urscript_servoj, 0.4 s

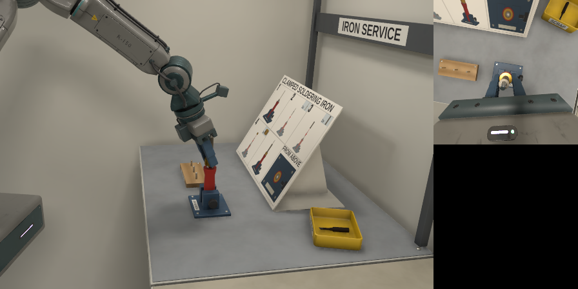R joints -62 32 -38 104 37 31 153, 547 316 131, 33 20 -92, 50 -87 0, 25. Torso joints 487. Camera 629 -630 504, -7 94 -33, 100 8 3
servoj([-1.0843, 0.5532, -0.6629, 1.8231, 0.6529, 0.5400, 2.6700])
rq_move(196)
set_torso([0.487])

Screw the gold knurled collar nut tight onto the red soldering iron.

servoj([-1.1322, 0.5742, -0.7127, 1.8164, 0.6386, 0.5515, 2.7752])
rq_move(255)
